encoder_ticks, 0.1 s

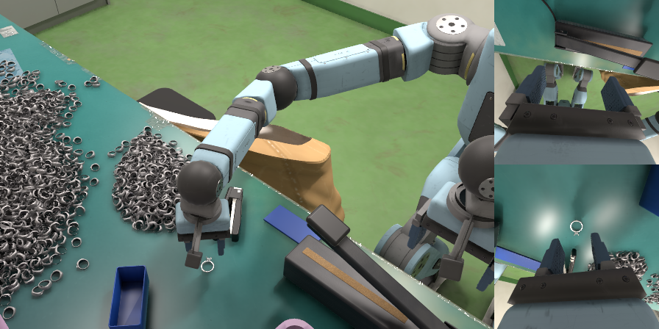R joints 78 37 -66 64 -106 100 -25, 758 -386 74, 0 0 -100, 74 -67 0, 46. L joints 93 7 -65 74 86 -115 66, 633 -2 272, 0 0 -100, 0 -100 0, 94. Torso joints 79. Camera 1135 64 851, -53 -48 -69, -67 74 0
2936,2475,1292,2782,843,3189,1769,46,3107,2132,1309,2887,3022,736,2800,94,79

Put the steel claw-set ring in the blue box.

2924,2477,1291,2784,840,3177,1777,46,3107,2132,1309,2886,3022,736,2800,94,79
